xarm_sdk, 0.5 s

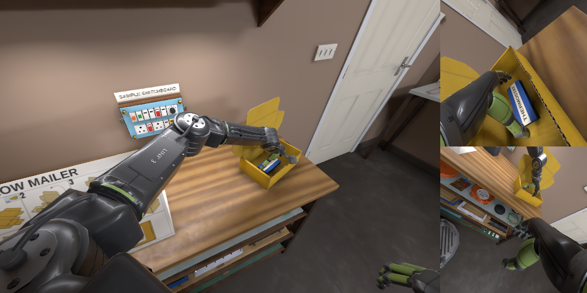R 330 -238 131, 1 1 -100, 64 77 2, 63, tips 15 8 125, 21 86 125, 4 86 125, -13 86 121, -27 88 109. L 689 134 36, 6 17 -98, -95 30 0, 96, tips 15 22 118, 21 -114 119, 4 -116 120, -13 -115 117, -28 -111 97. Base. Head 31 40. Camera 96 42 591, 65 40 -64, 52 -85 0
right.set_servo_cartesian([330.2, -237.7, 130.9, 179.0, 0.0, 140.0])
right.set_gripper_position(555)
right.move_thumb(14.8, 8.0, 124.9)
right.move_index(21.0, 85.8, 125.4)
right.move_middle(4.0, 85.7, 125.3)
right.move_ring(-12.6, 86.2, 121.3)
right.move_little(-27.2, 88.4, 109.4)
left.set_servo_cartesian([688.5, 133.8, 36.2, -179.8, 10.6, -107.4])
left.set_gripper_position(850)
left.move_thumb(14.9, 21.6, 118.0)
left.move_index(20.7, -114.5, 119.0)
left.move_middle(3.8, -115.5, 120.1)
left.move_ring(-12.9, -115.5, 116.6)
left.move_little(-27.8, -111.1, 97.5)
base.move(0.0, 0.0, 0.0)
head.move(31.4, 40.1)

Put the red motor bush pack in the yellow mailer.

right.set_gripper_position(556)
right.move_thumb(14.8, 8.3, 124.8)
right.move_index(20.8, 86.1, 125.3)
right.move_middle(4.0, 85.8, 124.8)
right.move_ring(-12.6, 86.4, 121.3)
left.set_servo_cartesian([687.5, 134.2, 60.3, -179.8, 10.6, -107.4])
left.move_thumb(14.8, 21.6, 118.0)
left.move_index(20.8, -114.4, 119.0)
left.move_middle(3.8, -115.5, 120.2)
left.move_little(-28.3, -112.5, 96.2)
base.move(0.1, 0.0, 0.0)
